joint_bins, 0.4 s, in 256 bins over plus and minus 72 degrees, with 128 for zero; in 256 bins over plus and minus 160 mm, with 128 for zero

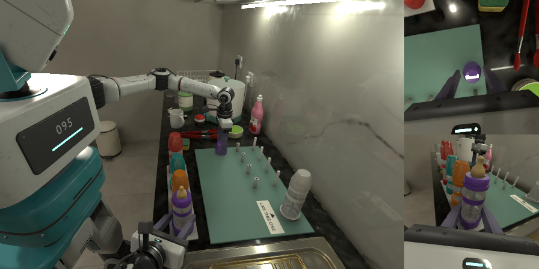R joints 56 49 -90 115 -76 11 -47, 403 36 57, 21 91 -36, 98 -22 0, 53. L joints 85 62 -92 76 -91 83 -152, 504 458 41, 0 0 -100, -25 97 0, 68. Torso joints 386. Base. Camera 498 -359 589, -9 86 -51, 99 12 3

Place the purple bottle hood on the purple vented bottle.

128 128 128 128 128 128 129 88 129 128 124 128 129 125 128 129 127 128 128 128
